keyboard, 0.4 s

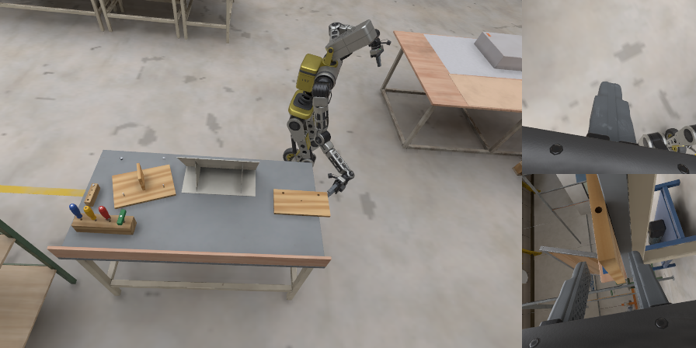R 544 1429 968, -71 -1 -70, 0 100 -1, 40. L 961 1127 1898, 44 82 -37, -64 0 -77, 0. Base. Camera 1437, 8 79 60, 100 -10 0

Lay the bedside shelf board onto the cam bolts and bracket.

R> a15 s17
